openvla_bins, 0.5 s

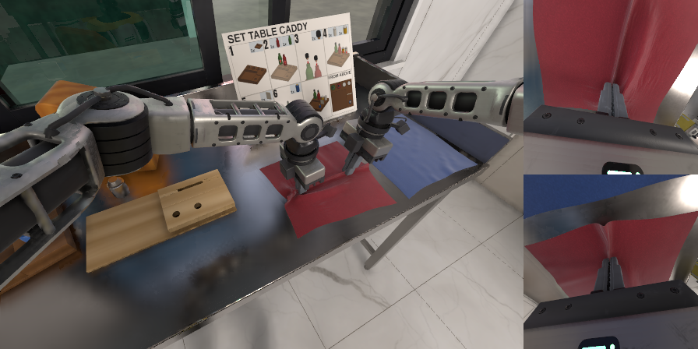R 232 -14 617, -13 70 70, 42 68 -60, 2. L 98 31 576, 13 61 78, 42 68 -60, 2. Base. Head 0 49. Camera 472, 0 -66 -75

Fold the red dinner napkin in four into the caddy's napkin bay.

127 121 120 128 128 128 2 128 121 120 128 128 128 2 128 128 128 128 128
